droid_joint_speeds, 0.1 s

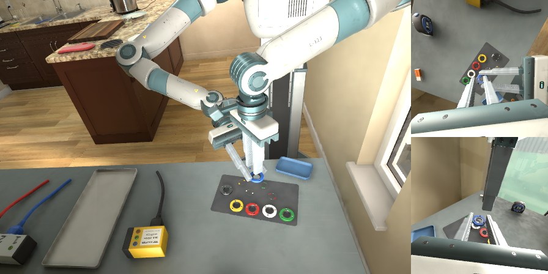R joints 62 44 -99 112 -11 -34 -96, 658 -70 116, 70 57 -42, 63 -78 0, 39. L joints 96 -1 -115 65 106 -70 12, 678 -70 167, 0 0 -100, -77 -63 0, 23. Torso joints 839. Camera 1155 -19 656, -74 -26 -62, -23 96 -14

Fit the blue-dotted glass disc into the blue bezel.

[0.00, 0.00, 0.00, 0.00, 0.00, 0.00, 0.00, 0.78, 0.01, 0.05, -0.03, 0.17, -0.04, 0.06, 0.12, 0.84, 0.000]
